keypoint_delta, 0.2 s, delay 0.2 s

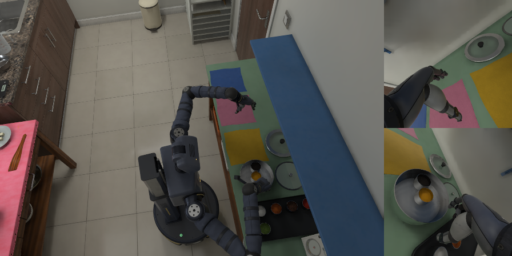R 306 1481 450, 15 98 -10, 72 -4 69, 50, tips 15 3 125, 15 91 125, 6 43 74, -10 40 66, -21 39 60. L 264 1425 954, 0 100 0, -97 0 -23, 96, tips 15 12 123, 21 -106 124, 4 -106 125, -13 -107 122, -28 -104 102. Base. Camera 2378, -5 86 50, 100 6 0

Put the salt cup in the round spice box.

R490501440528496482502500514t500500500i500500500m500500500r500500499l500500500 L500500500500500500500500500
